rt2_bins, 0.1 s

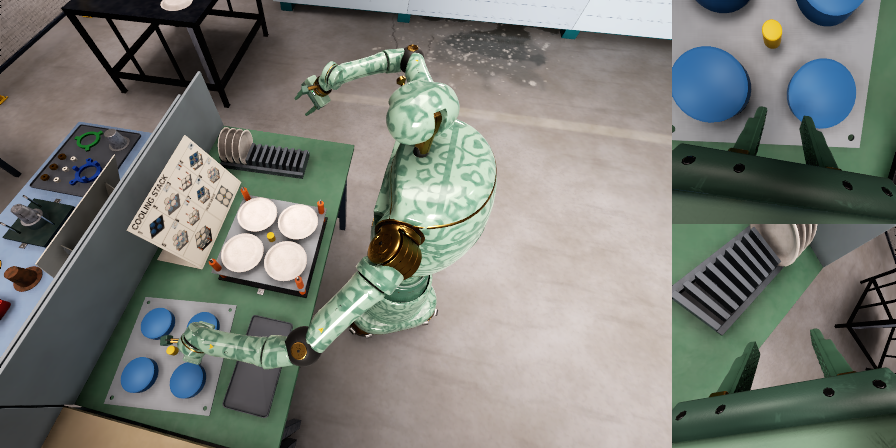R 554 -377 243, 65 0 -76, 70 -39 60, 63. L 562 562 70, 34 2 -94, 8 -100 0, 42. Base. Camera 87 570 1127, 17 -46 -87, -95 -31 -2

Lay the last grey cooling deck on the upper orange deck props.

0 128 128 128 128 128 128 109 128 128 128 128 128 128 158 125 146 122
